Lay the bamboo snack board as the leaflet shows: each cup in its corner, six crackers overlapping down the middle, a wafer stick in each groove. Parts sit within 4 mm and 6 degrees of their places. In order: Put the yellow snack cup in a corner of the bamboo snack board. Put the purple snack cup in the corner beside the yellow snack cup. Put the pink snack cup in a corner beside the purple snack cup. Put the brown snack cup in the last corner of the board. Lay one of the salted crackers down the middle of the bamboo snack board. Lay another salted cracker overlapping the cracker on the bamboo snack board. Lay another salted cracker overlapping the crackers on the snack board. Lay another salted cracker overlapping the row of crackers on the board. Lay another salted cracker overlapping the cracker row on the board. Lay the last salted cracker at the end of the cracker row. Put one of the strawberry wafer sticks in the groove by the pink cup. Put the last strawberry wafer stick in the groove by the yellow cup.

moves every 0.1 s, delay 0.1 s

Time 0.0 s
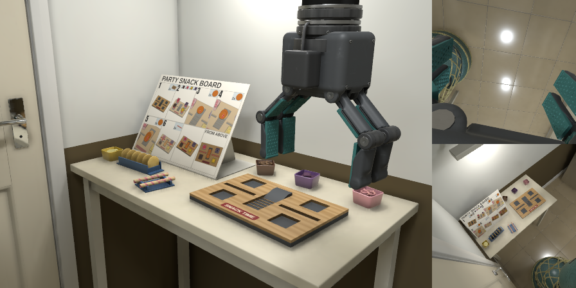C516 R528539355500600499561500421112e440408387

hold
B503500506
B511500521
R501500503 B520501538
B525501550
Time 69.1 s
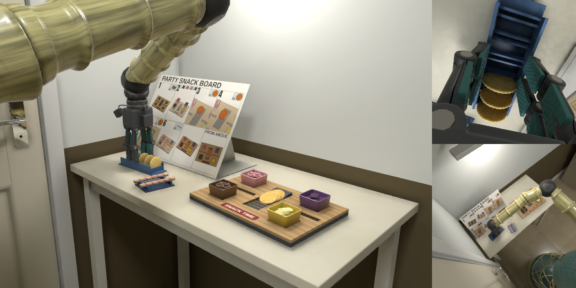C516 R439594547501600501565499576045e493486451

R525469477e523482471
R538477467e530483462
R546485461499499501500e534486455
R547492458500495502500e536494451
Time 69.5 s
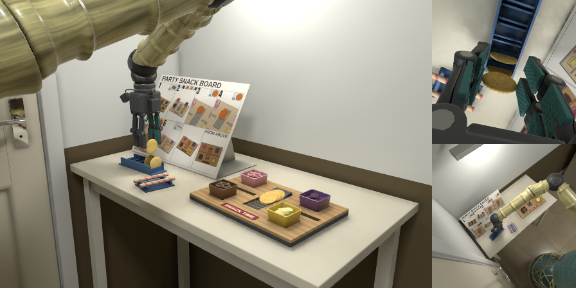C516 R449581538501600501565499576045e501477439

R548495458501490502500e538500446
R549497457502481504500e540509441
R548497457503472506500e539516438
R548498457502469507500e536522438
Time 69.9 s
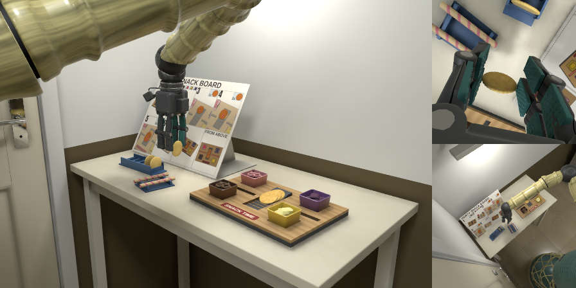C516 R470578520496600503551499586045e518477416

R547499457501469507500e530524441
R547499458501469508500e524523445
R547500457500469508500e519523450
R547503457499469508500e515523456
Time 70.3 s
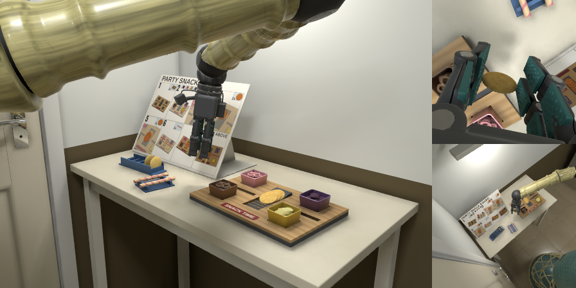C516 R491577502484599502506499600045e532487389

R546509456498468507500e511521464
R544512456497468507500e508519471
R543512458496470507500e505514479
R537511463496474505500e503510485
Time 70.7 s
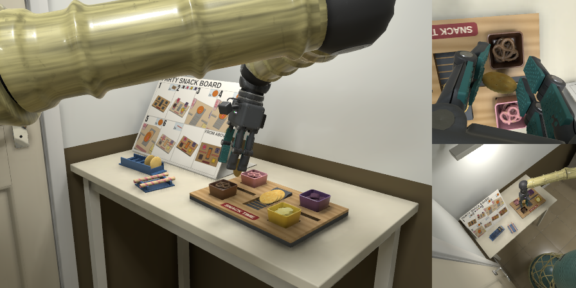C516 R512580482474596489458499591045e538496372

R530509471497479503500e502508490
R516505484497488502500
hold
hold
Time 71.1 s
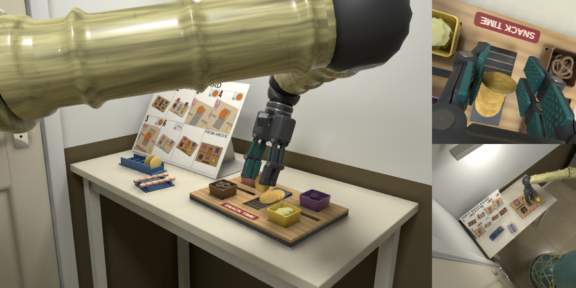C516 R525584470473593477433498574045e539500366

R499499501500500499500
R500501500
R500509500
R499516501500501499500
